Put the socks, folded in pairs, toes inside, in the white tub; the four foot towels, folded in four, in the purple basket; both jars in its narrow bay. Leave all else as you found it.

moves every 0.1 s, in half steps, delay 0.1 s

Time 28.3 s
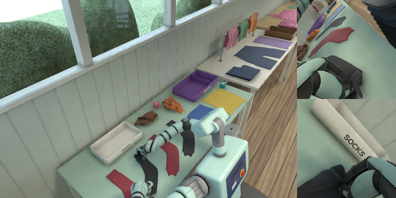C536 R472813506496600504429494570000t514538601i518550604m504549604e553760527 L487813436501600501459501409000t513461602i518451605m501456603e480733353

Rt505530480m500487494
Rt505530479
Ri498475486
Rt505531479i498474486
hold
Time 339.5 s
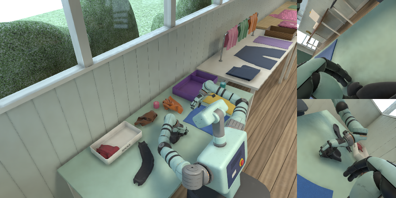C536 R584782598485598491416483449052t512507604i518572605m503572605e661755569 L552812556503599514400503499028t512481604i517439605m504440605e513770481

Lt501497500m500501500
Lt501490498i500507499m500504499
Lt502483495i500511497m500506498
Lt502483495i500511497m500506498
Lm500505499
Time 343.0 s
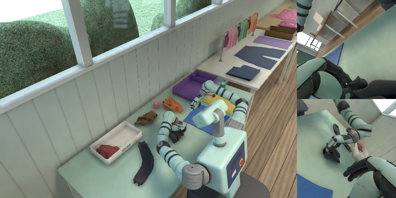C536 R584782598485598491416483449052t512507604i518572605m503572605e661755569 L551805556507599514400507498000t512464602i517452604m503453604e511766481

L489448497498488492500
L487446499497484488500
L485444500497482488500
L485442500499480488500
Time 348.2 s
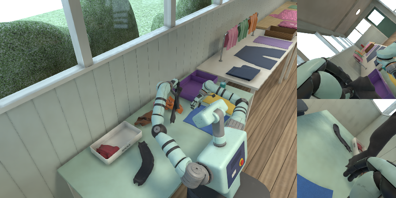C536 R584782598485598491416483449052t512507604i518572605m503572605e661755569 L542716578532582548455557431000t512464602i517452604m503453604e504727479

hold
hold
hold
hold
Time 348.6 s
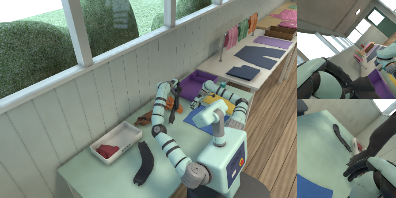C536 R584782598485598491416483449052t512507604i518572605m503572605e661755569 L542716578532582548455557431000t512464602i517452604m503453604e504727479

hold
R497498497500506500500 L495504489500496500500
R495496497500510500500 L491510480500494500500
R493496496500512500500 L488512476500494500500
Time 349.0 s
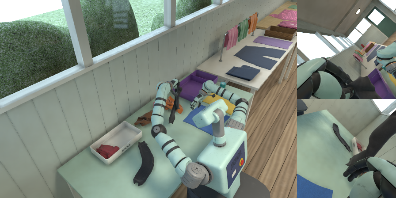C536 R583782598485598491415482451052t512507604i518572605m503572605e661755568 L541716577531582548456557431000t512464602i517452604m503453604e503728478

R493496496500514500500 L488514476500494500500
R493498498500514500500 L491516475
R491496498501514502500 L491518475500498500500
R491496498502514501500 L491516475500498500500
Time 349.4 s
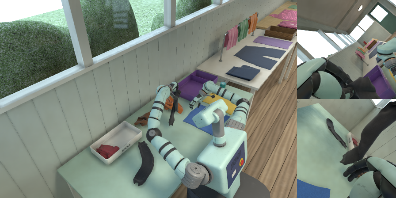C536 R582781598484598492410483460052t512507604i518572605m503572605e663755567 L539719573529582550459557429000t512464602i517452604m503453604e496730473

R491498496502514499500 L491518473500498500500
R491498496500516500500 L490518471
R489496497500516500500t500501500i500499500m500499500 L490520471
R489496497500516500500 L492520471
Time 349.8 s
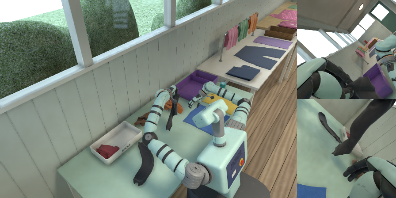C536 R579781598483598495406483471052t512507604i518572605m503572605e664754567 L537723567528582550460558429000t512464602i517452604m503453604e490733469

R489498497499518498500i500498500 L494522470
R487498499501520498500i500499500m500499500 L496524468e476508473
R485496498502518499500t500502500i500498500m500498500 L493526467e476510471
R485496498500518500500t501506500i500497500 L495524466
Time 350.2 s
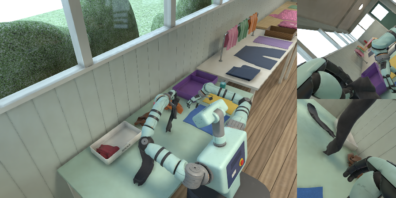C536 R577780599484599497403484484050t512508604i518570605m503571605e665751566 L535729561528582550460558429000t512464602i517452604m503453604e485736463

R487498497499520498500t500502500i500498500m500498500 L495526466
R485498498501520498500t500505500i500496500m500498500 L495526466
R484498496501520498500t500499500i500499500m500499500 L495526466
R484498496500520500500m500499500 L495526466
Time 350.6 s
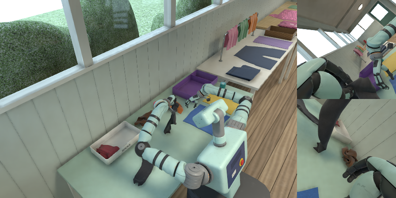C536 R573779599485599500401485499044t513511604i518568605m503569605e665747566 L534734554528582551460558429000t512464602i517452604m503453604e480740457

R485498498500518500500t500499500m500499500 L496528468
R484498496499518498500 L496528468
R482498496499518498500t500501500i500499500 L496528468
R482500496502518499500m500499500 L495528466498502501500
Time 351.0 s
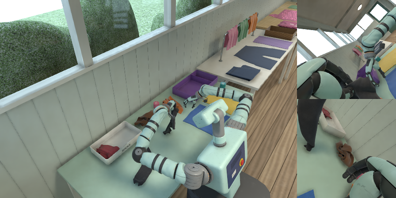C536 R569779599487599501402487513044t513511604i518567605m503568605e664742566 L533740548528582550460558429000t512464602i517452604m503453604e476744450

R482500496502520499500 L495528466496502501500
R480500495500518500500 L495530466496502501500
R480500495500518500500 L495532466496504501500
R480502493499518498500t500501500m500499500 L496532468
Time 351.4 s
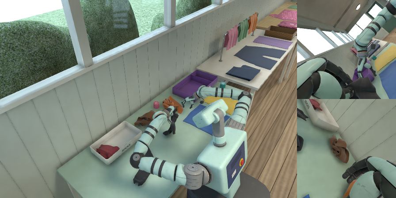C536 R565779598488599503405487528042t513512604i518566605m503567605e662739567 L532747540528583549459556428000t512464602i517452604m503453604e473747444

R480502493499518498500 L496532468497504503500
R480502493500520500500 L496530468497504503500
R480500493500520500500 L494530469496504501500
R480502493500518500500 L492530469497504503500
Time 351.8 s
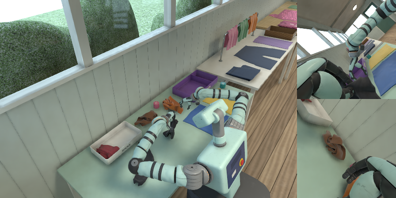C536 R560780597490599505410489542041t513512604i518566605m503566605e658742570 L530754534528584546456554428000t512464602i517452604m503453604e471751438

R480502493499520498500i500499500m500499500 L492530471495504503500
R481502491499520498500t500501500 L490528471
R481502491500520500500 L490528471496502501500
R481502491500520500500 L489528474495504503500
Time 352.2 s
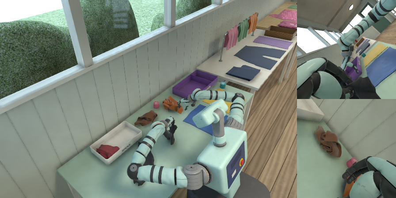C536 R556780596491599505417490555040t513513604i518566605m503565605e652746573 L528761527528586543454551428000t512464602i517452604m503453604e469754431

R480502489500520500500 L490526476
R480504489499520498500 L488526476497502503500
R480504489499522498500 L488526476495502503500
R480504487500522500500 L488524476495502503500
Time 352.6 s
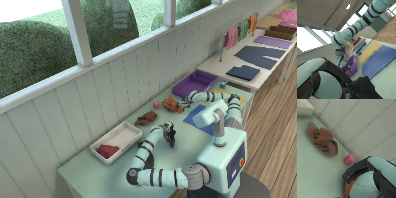C536 R551781594493600506427491567039t513513604i518565605m503565605e645749576 L525767522527588540451548427000t512464602i517452604m503453604e469757425

R480504487500522500500 L488524476495504503500
R480506487499522498500 L488524476495504503500
R479506485499522498500 L488524476495502503500
R481506484500522500500 L488522476495502503500
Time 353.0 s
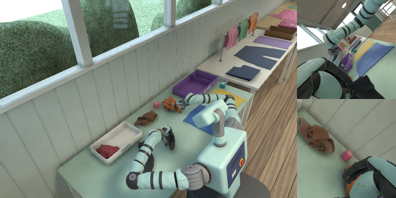C536 R547782592495600507440491579039t513513604i518565605m503565605e637752578 L522773517525590536448544427000t512464602i517452604m503453604e468758420

R481506484500522500500 L486522479493502504500
R479506485498524499500 L486522479493502506500
R481506484498522499500 L487520481495502503500
R489504488500512500500 L493512487
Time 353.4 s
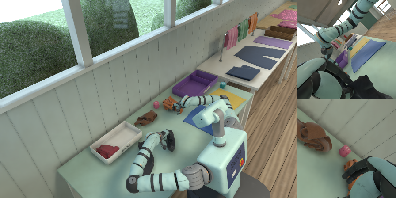C536 R543783589496600507452492588039t513513604i518565605m503565605e627754579 L519777513523592532446540426000t512464602i517452604m503453604e468759415

L499504496499500502500
hold
R504500499500500500500
L501500498
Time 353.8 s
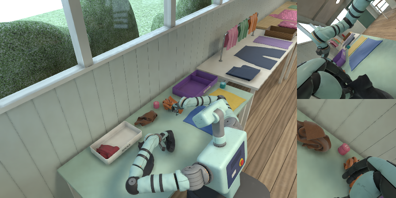C536 R540784588497600507460493591039t513513604i518565605m503565605e624754579 L518779511522593530445537425000t512464602i517452604m503453604e468759414

hold
hold
R501502498
hold
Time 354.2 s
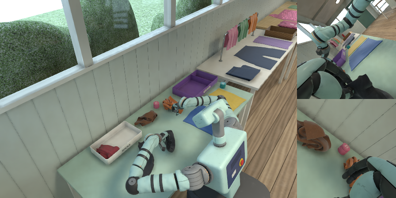C536 R541784588497600507460493591039t513513604i518565605m503565605e624754579 L518779511522593530445537425000t512464602i517452604m503453604e468759414

hold
hold
R486512479500506500500 L494514485
R472526458498512501500i500499500 L487526472
R466530451498512499500t500501500 L481530468
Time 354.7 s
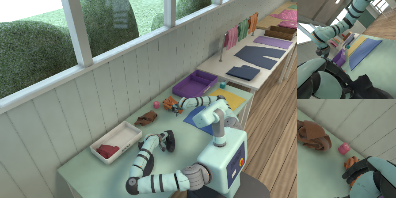C536 R539786586497600506461493592039t513513604i518565605m503565605e621755579 L517780509522593530445537425000t512464602i517452604m503453604e469759412

R469530452499512498500t500501500 L482530470
R472530456500510500500m500499500 L484528471
R474530457500508500500 L487528472
R479530460498506501500 L488526476
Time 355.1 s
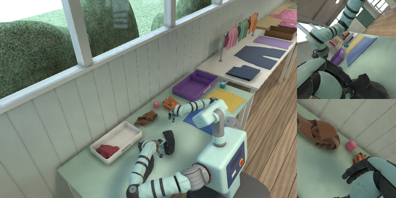C536 R532792576498600506470494595038t513514604i518565605m503565605e609758578 L513787503522593530445538425000t512464602i517452604m503453604e470762404

R482530463 L488524476
R483532465500502500500 L490526478498500501500
R485532465 L490526478497500503500
R487530464 L488524478493500504500
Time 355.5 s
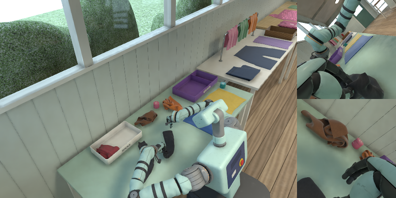C536 R527799567499600505473495596038t513514604i518565605m503564605e601761576 L510793498522593530445537425000t512464602i517452604m503453604e472764398

R488530468 L491522482493500504500
R491528475 L495518487495500505500
R495526483 L497512490495500503500
R499522488 L500506494
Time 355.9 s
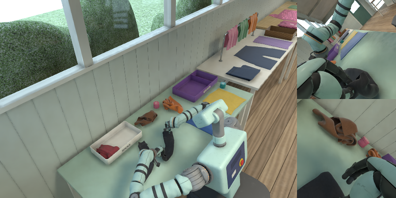C536 R524805561499600505473494596038t513514604i518565605m503564605e596765573 L508797494519594527444533424000t512464602i517452604m503453604e472764394

R502520493
R503518497
R501514498
R501512498
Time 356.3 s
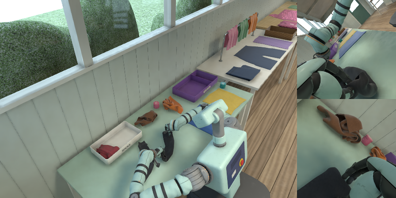C536 R524811559499600505473495596038t513514604i518565605m503564605e595767572 L508798493519595525444531423000t512464602i517452604m503453604e472764394

R501510498
R501506498
hold
hold
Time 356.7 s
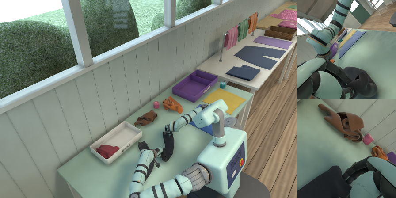C536 R524812559499600505473495596037t513515604i518565605m503564605e595769572 L508798493519595525444531423000t512464602i517452604m503453604e472764394

L500500500
hold
Rt500502500i500498500m500499500
Rt501509499i500493499m500497499
Rt501516497i500489498m500494498
Rt501518496i500489497m500493498
Rt501514497i500491498m500494499
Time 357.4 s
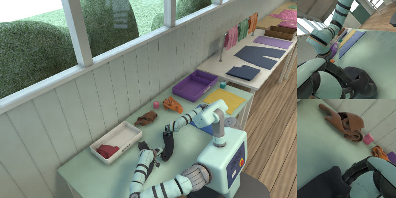C536 R524813559499600505473495596026t513521604i518559605m503561604e595769572 L507798493519595525444531423000t512464602i517452604m503453604e472764394

R502502499m500495500
Rt500504499i500496500m500496500
Rt500504499i499496500m500496500
Rt500504499i499495499m500496500
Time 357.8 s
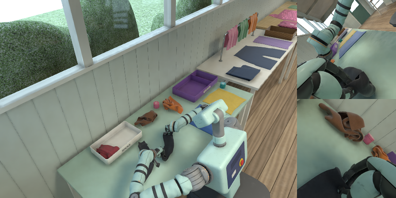C536 R524813559499600505473495596006t514534601i518551603m503554604e595769572 L507798493519595525444531423000t512464602i517452604m503453604e472764394

Rt500506499i500494499m500496500
Rm500496499
R502502499t501507498i500493498m500496499
Rt501508497m500496499
Ri499492497
hold
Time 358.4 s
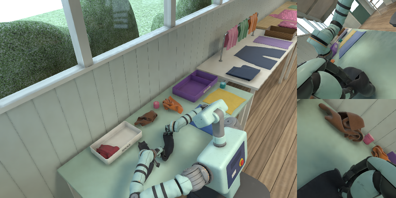C536 R524813559499600505473495596001t514535602i517549604m503549604e595769572 L507798493519595525444531423000t512464602i517452604m503453604e472764394

Rm500497499
Rt501509497
Ri500491497
hold
R502504499m501497499
Rm501496499
Rt501509496
Ri499490497
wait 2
Rt501510496
R502498499 L502498499501500502500
R502490499m500496499 L499496498497500503500
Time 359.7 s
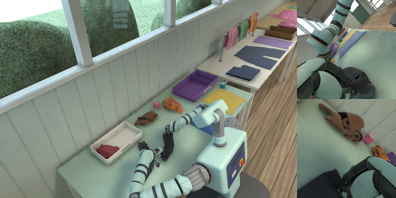C536 R524813559499600505473494596000t514535602i517549605m504548604e595769572 L507798493519595525444531423000t512464602i517452604m503453604e472764394

R500482500t501511496i500490496 L499494498495500503500
R500478500e499494502 L501492498495500503500
R500476500 L501490498495500505500
R498476501 L502488499
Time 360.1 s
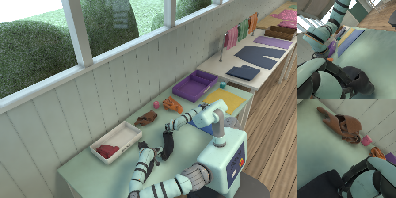C536 R524809559499600505473495596000t514535602i518548605m504547604e595767572 L507797493516596521443526422000t512464602i517452604m503453604e472762395

R499472502i499490496 L502488499497500503500
R499470502m500496498 L502488499495500503500
R497470503 L502486499
R493468506 L502484499497498503500
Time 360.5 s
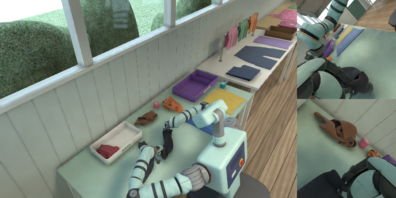C536 R523804559499600505473495596000t514535602i518548605m504547604e594763573 L507794493513597519443523421000t512464602i517452604m503453604e471759397

R491466506 L502482499497496503500
R491464506 L500482500496494501500
R489460507 L500480500498494501500
R488460509 L501478502499494502500
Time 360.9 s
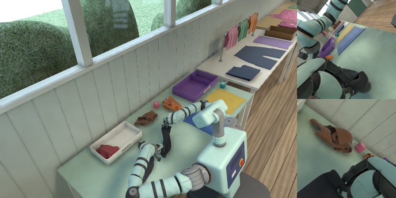C536 R521795561499600505473495596000t514535602i518548605m504546604e593758573 L507790493512598516445520419000t512464602i517452604m503453604e470755397

R488458509 L501476502497494503500
R486456510e489482497 L502476499499494502500
R489466507 L502480499498496501500
R496484501 Li500509497
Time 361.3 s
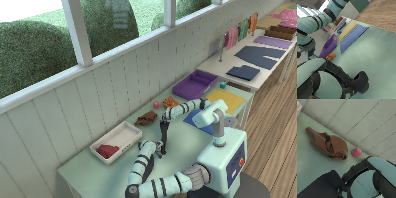C536 R518786563499600505473495596000t514535602i518548605m504546604e590753573 L507785493509598515448518416000t512464602i517452604m503453604e470751398

hold
hold
R502500499
Li499509496
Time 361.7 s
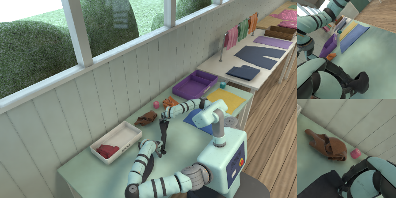C536 R517784564499600505473495596000t514535602i518548605m504546604e590752573 L506784493509598514449517416000t512464602i518452605m503453604e470751398

hold
R502500501 L502500501
hold
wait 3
B500503500
